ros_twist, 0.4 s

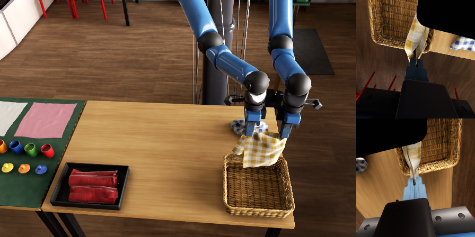R 676 19 283, 8 -1 -100, 99 -13 8, 4. L 693 146 283, 7 -1 -100, -99 12 -7, 2. Base. Camera 1440 -237 1156, -70 0 -72, 3 100 -3

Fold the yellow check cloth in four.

right_twist: {linear: {x: 0.000, y: 0.001, z: 0.000}, angular: {x: 0.00, y: 0.00, z: 0.00}}
right_gripper: {position: 0.000}
left_twist: {linear: {x: 0.000, y: 0.001, z: 0.000}, angular: {x: 0.00, y: 0.00, z: 0.00}}
left_gripper: {position: 0.006}
cmd_vel: {linear: {x: -0.001, y: -0.047}, angular: {z: -0.099}}
